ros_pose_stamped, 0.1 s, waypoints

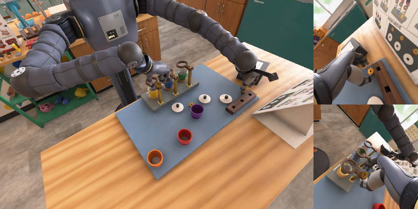R 478 -20 167, -1 -1 -100, -11 99 0, 37, tips 15 21 124, 24 73 125, 6 73 125, -10 40 64, -22 39 59. L 699 343 53, 0 1 -100, 0 -100 -1, 36, tips 15 -21 124, 24 -72 125, 6 -72 126, -10 -40 66, -21 -39 60. Base. Camera 860 -269 589, -54 32 -78, 61 78 -10
right_pose: {position: {x: 0.4785, y: -0.0202, z: 0.1674}, orientation: {x: 0.055, y: -0.998, z: 0.002, w: 0.003}}
right_gripper: {position: 0.0371}
right_thumb: {thumb_x: 0.0147, thumb_y: 0.0207, thumb_z: 0.1241}
right_index: {index_x: 0.0237, index_y: 0.0727, index_z: 0.1249}
right_middle: {middle_x: 0.0065, middle_y: 0.0730, middle_z: 0.1254}
right_ring: {ring_x: -0.0101, ring_y: 0.0403, ring_z: 0.0638}
right_little: {little_x: -0.0218, little_y: 0.0390, little_z: 0.0589}
left_pose: {position: {x: 0.6991, y: 0.3430, z: 0.0533}, orientation: {x: -1.000, y: 0.002, z: 0.000, w: 0.003}}
left_gripper: {position: 0.0355}
left_thumb: {thumb_x: 0.0150, thumb_y: -0.0214, thumb_z: 0.1245}
left_index: {index_x: 0.0240, index_y: -0.0720, index_z: 0.1250}
left_middle: {middle_x: 0.0060, middle_y: -0.0718, middle_z: 0.1257}
left_ring: {ring_x: -0.0100, ring_y: -0.0400, ring_z: 0.0661}
left_little: {little_x: -0.0215, little_y: -0.0390, little_z: 0.0598}
base: {forward: 0.0000, left: 0.0000, turn_left: 0.000}

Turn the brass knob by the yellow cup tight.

right_pose: {position: {x: 0.4792, y: -0.0197, z: 0.1678}, orientation: {x: 0.440, y: -0.898, z: 0.002, w: 0.001}}
right_gripper: {position: 0.0359}
right_thumb: {thumb_x: 0.0148, thumb_y: 0.0227, thumb_z: 0.1241}
right_index: {index_x: 0.0237, index_y: 0.0712, index_z: 0.1249}
right_middle: {middle_x: 0.0065, middle_y: 0.0710, middle_z: 0.1254}
right_ring: {ring_x: -0.0101, ring_y: 0.0403, ring_z: 0.0658}
right_little: {little_x: -0.0215, little_y: 0.0391, little_z: 0.0592}
left_pose: {position: {x: 0.6991, y: 0.3433, z: 0.0534}, orientation: {x: -1.000, y: 0.002, z: 0.000, w: 0.002}}
left_gripper: {position: 0.0352}
left_thumb: {thumb_x: 0.0152, thumb_y: -0.0214, thumb_z: 0.1239}
left_index: {index_x: 0.0243, index_y: -0.0717, index_z: 0.1250}
left_middle: {middle_x: 0.0060, middle_y: -0.0717, middle_z: 0.1257}
left_ring: {ring_x: -0.0100, ring_y: -0.0401, ring_z: 0.0666}
left_little: {little_x: -0.0213, little_y: -0.0390, little_z: 0.0603}
base: {forward: -0.0003, left: 0.0000, turn_left: 0.000}
